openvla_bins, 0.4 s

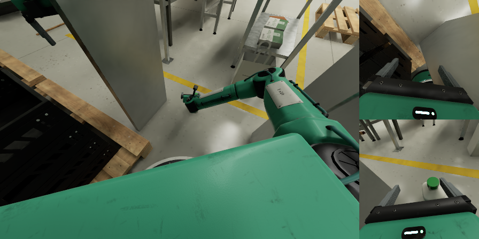R 82 -189 893, 3 -50 87, 100 4 -1, 110. L -433 -312 461, 9 54 84, 98 -20 2, 110. Camera 889, 0 -53 -85

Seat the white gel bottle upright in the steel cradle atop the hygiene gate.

158 147 166 128 130 132 255 128 128 128 128 128 128 255
